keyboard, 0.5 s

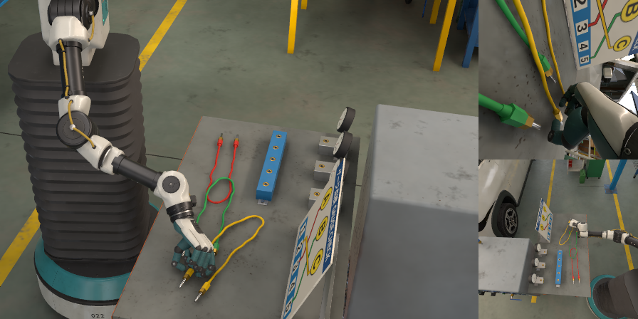R -87 1209 1127, -28 76 -59, 90 0 -43, 15, tips 17 25 106, 17 68 107, 6 44 74, -10 40 66, -21 39 59. Base. Camera 1214, 2 60 80, 100 -3 0

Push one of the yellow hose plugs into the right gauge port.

> a1 f5 x4 thumb 1 5 1 index 1 -4 1
